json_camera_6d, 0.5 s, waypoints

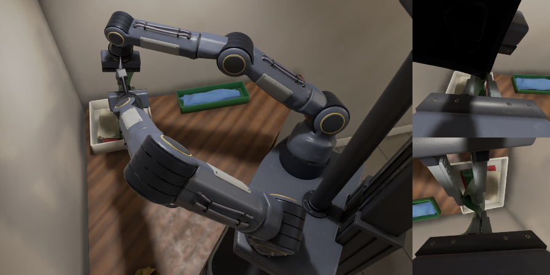R -281 -187 966, -24 45 86, -95 7 -30, 2. L -252 -149 937, -27 -41 87, 96 -13 24, 24. Base. Camera 889, 4 -62 -78
{"right": {"position": [-0.281, -0.187, 0.966], "rotation": [0.197, 0.891, -0.408, -0.950, 0.071, -0.304], "gripper": 0.002}, "left": {"position": [-0.252, -0.149, 0.937], "rotation": [-0.019, -0.902, -0.431, 0.962, -0.134, 0.238], "gripper": 0.024}, "base": [0.000, 0.000, 0.000]}

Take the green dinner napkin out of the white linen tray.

{"right": {"position": [-0.281, -0.187, 0.966], "rotation": [0.197, 0.891, -0.408, -0.950, 0.071, -0.304], "gripper": 0.004}, "left": {"position": [-0.253, -0.149, 0.937], "rotation": [-0.014, -0.901, -0.435, 0.961, -0.132, 0.242], "gripper": 0.014}, "base": [0.000, 0.000, 0.000]}
